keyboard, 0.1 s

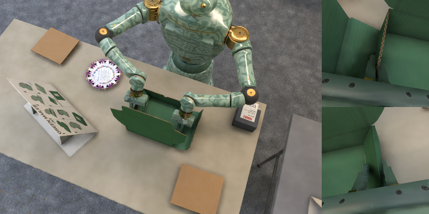R -121 1343 562, -12 83 -54, -95 7 31, 32. L 113 1377 467, -22 84 -50, -92 -1 39, 2. Base. Camera 2140, 1 91 41, 100 -1 0

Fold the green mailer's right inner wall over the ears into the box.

R> f6 j1 x2
